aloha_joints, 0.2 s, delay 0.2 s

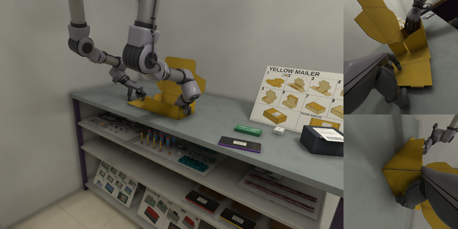R joints -13 -8 88 45 -43 -133, 403 -112 19, 70 -6 -71, 5 100 -3, 6, tips 14 37 123, 21 57 123, 5 58 125, -12 57 122, -30 57 109. L joints 4 15 68 68 -67 -85, 397 243 6, 1 -23 -97, -47 86 -21, 33, tips 15 -13 110, 24 -80 112, 5 -43 74, -11 -40 67, -27 -38 59. Torso joints 647. Base. Camera -542 -696 406, 76 55 -34, 60 -80 3
[0.069, 0.258, 1.188, 1.185, -1.162, -1.489, 0.34, 0.015, -0.013, 0.110, 0.024, -0.080, 0.112, 0.005, -0.043, 0.074, -0.011, -0.040, 0.067, -0.027, -0.038, 0.059, -0.225, -0.141, 1.529, 0.790, -0.757, -2.323, 0.06, 0.014, 0.037, 0.123, 0.021, 0.057, 0.123, 0.005, 0.058, 0.125, -0.012, 0.057, 0.122, -0.030, 0.057, 0.109, 0.647, 0.000, 0.000, 0.000]

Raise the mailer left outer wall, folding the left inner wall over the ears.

[0.060, 0.239, 1.200, 1.165, -1.156, -1.481, 0.35, 0.015, -0.013, 0.111, 0.024, -0.080, 0.112, 0.005, -0.044, 0.074, -0.011, -0.040, 0.066, -0.027, -0.038, 0.059, -0.221, -0.116, 1.480, 0.893, -0.720, -2.441, 0.00, 0.016, 0.046, 0.120, 0.021, 0.056, 0.123, 0.005, 0.056, 0.124, -0.012, 0.056, 0.121, -0.030, 0.055, 0.109, 0.645, 0.000, 0.000, 0.000]
